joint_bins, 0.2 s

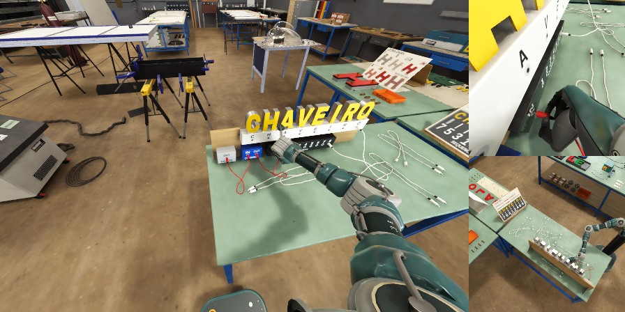R joints 50 46 -61 71 32 -67 137, 675 -364 46, 54 24 -81, -2 -95 -30, 1, tips 18 34 106, 19 55 108, 7 44 65, -10 42 58, -22 42 52. Torso joints 764. Base. Head -11 46. Camera 133 -21 667, 68 -14 -72, -20 -98 0

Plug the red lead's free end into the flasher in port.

129 126 128 124 128 129 126 0 128 128 128 128 128 128 128 128 128 128 128 128 128 128 128 128 128 128 128 128 128
